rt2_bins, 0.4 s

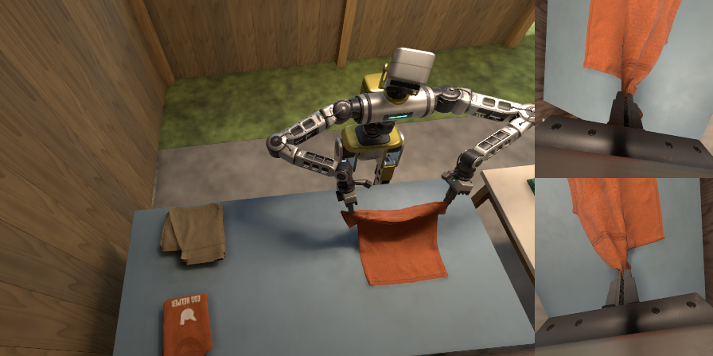R 394 -222 190, 40 19 -90, 91 -2 40, 3. L 404 187 190, 39 -22 -90, -92 2 -40, 4. Base. Camera 934 -557 1426, -52 0 -85, 11 99 -6

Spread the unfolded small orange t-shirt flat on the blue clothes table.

0 102 129 113 129 138 128 244 102 129 112 129 138 128 241 128 128 128
